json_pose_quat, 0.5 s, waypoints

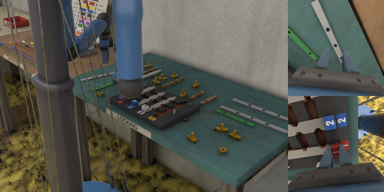R 221 -20 45, 1 0 -100, -100 0 -1, 22. L 379 320 90, 0 0 -100, 71 70 0, 37. Base. Camera -714 -1145 769, 61 65 -44, 73 -69 0
{"right": {"position": [0.221, -0.020, 0.045], "rotation": [0.002, -0.708, 0.706, -0.005], "gripper": 0.022}, "left": {"position": [0.379, 0.320, 0.090], "rotation": [0.002, 0.388, 0.922, 0.000], "gripper": 0.037}, "base": [0.000, 0.000, 0.000]}

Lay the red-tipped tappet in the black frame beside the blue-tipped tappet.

{"right": {"position": [0.222, -0.020, 0.039], "rotation": [0.003, -0.711, 0.703, -0.006], "gripper": 0.037}}
